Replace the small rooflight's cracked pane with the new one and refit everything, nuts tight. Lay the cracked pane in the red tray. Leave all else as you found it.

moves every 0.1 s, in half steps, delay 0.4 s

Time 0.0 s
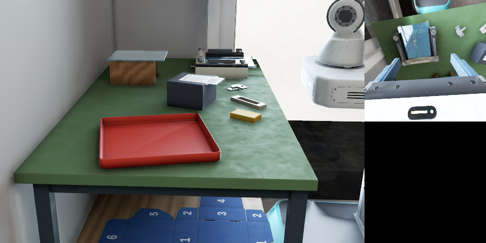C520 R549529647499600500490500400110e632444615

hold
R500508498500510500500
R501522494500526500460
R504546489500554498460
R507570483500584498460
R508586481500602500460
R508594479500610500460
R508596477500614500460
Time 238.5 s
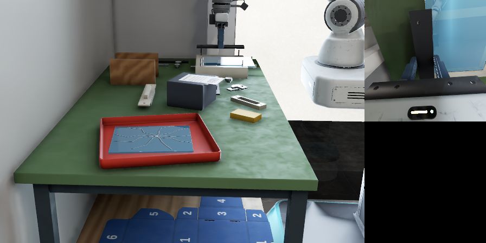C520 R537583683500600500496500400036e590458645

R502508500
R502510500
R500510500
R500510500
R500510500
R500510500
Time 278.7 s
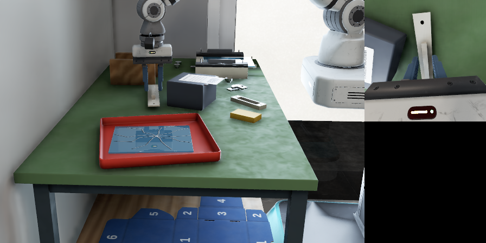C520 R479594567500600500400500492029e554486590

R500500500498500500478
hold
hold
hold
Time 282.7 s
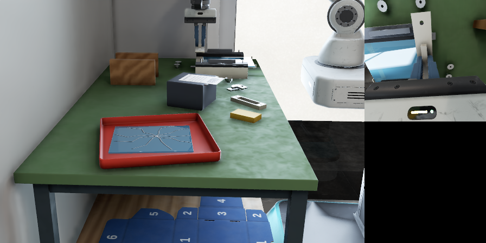C520 R517577655499600499400500504010e583458631

hold
hold
hold
R500500500
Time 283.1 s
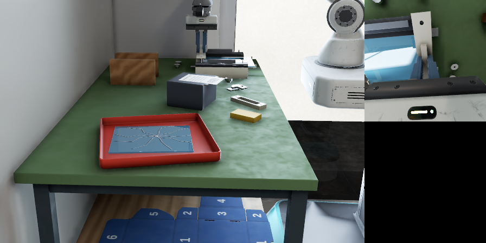C520 R518583657500600500400500503010e580460634

R500502502500502500500
R500506502
R500508500
R500510500
R500510500
R500510500
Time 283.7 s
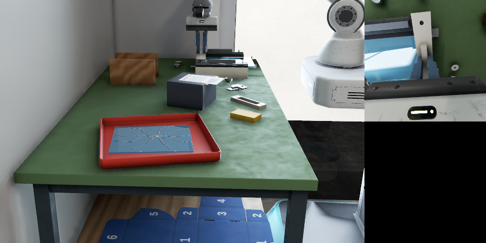C520 R518584657500600500400500504010e580460634

R500510500
R500512500
R500512500
R500498500
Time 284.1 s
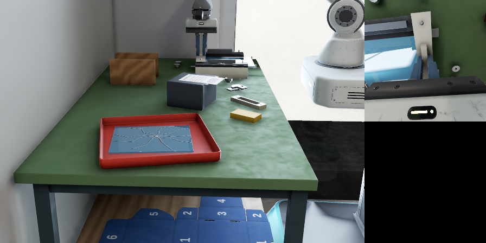C520 R518586657500600500400500504010e579461635

hold
hold
hold
hold
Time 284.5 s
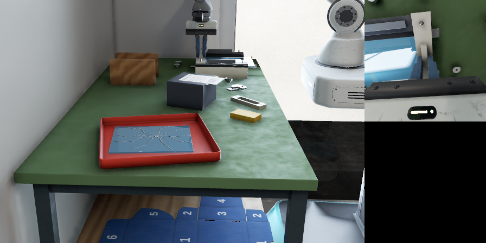C520 R517587657500600500400500504010e578462635

R500500500
R500500500500500500519
hold
hold
hold
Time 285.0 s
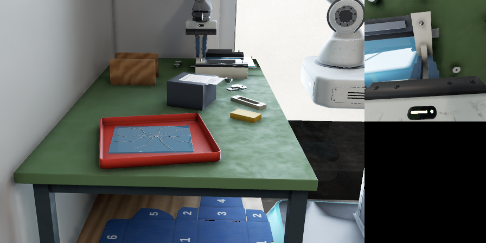C520 R517587657500600500400500504010e578462635

hold
hold
hold
hold
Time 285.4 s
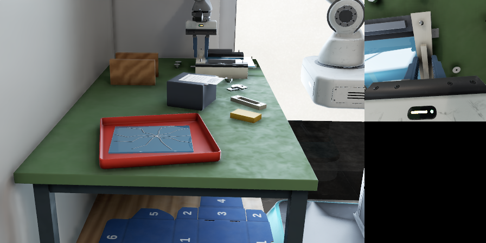C520 R517587657500600500400500504029e578462635

R500490498
R502478498502498500500
R505464495502488500500
R509458485500472500506
R518468471498444500500
R528484459500418500500
R536496452500400498500
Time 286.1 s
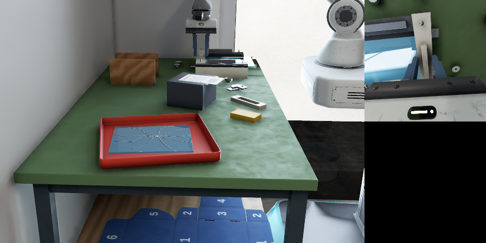C520 R518585656500600500400500504029e579461634

R537500446500392498500
R537502446498388500500
R539502446498386500500
R539502446498388500500
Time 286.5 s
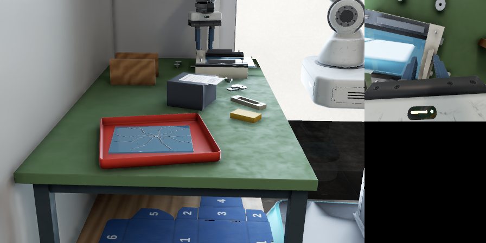C520 R521579651499600500406500466035e585456630

R537502444500388500500
R537502444500388500500
R537502446500390498500
R533512453498404498500
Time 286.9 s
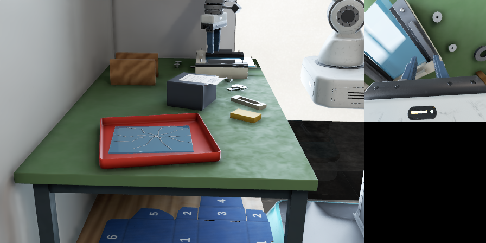C520 R529579640500600500459500409035e591453625

R525524464498424500500
R516542479498452500500
R508552489500478500500
R502546498500494500500
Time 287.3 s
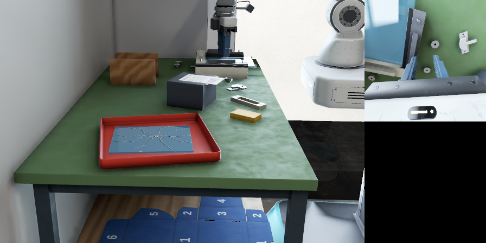C520 R536580629500600501529501404035e596450620

R500530500
R500514500
hold
hold
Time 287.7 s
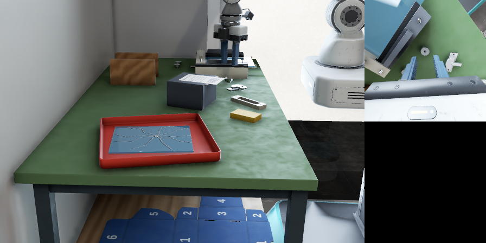C520 R541588622500600500570500429035e592452618

hold
R500508500
R500520502
R500532502
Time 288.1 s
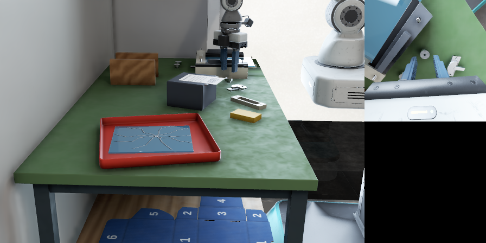C520 R540592622500600500571500429035e588454618

R500536502
R500532500
R500520500
R500508500
hold
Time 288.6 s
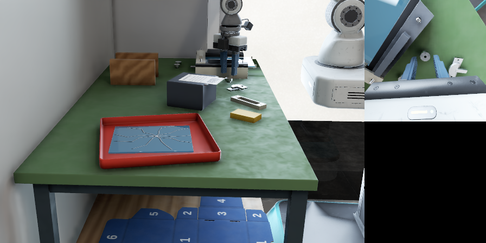C520 R540595623500600500571500429035e584456619

hold
R500500500500500500482
hold
hold
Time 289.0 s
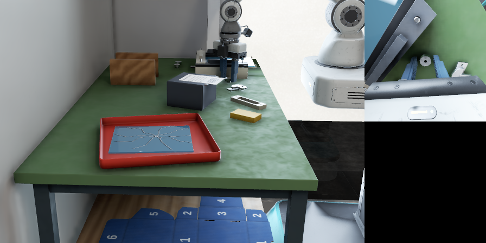C520 R540601623500600500571500429035e580458619

hold
hold
R500500500500500500493
R500500500500500500504
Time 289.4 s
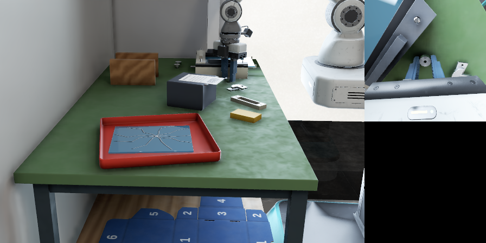C520 R540601623500600500571500429024e580458619

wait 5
R500490500500484500500
R502476500500464500500
R502450500500438500500
R504426503500414500500
R512414514498398500500
R525418527498392500500
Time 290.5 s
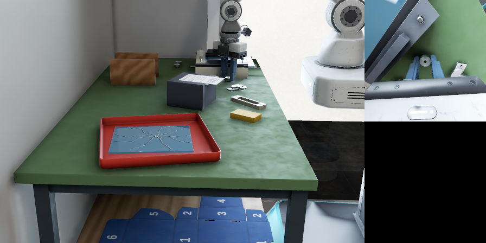C520 R540599623500600500576500435023e580458619

R544444547500390500500
R558476560500390500500
R551504554500392498500
R534520537500400498500
